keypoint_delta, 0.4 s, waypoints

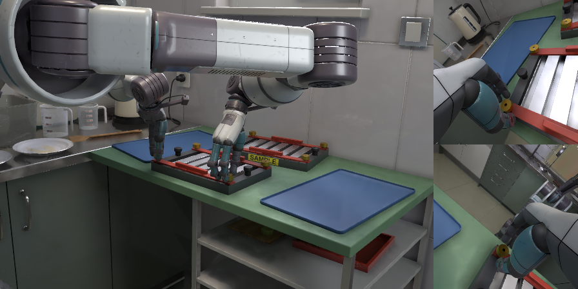R 41 416 1207, -1 100 0, -51 -1 -86, 36, tips 21 30 153, 29 86 155, 6 86 155. L -174 417 1382, 1 100 0, 15 0 -99, 35, tips 22 -30 153, 30 -85 155, 6 -86 155. Base. Camera 477, 1 27 96, 100 -2 0

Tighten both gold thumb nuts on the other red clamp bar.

R499499500502501500504501498t500500501m500500500 L500499500501500497496500506t500501501 B500500500
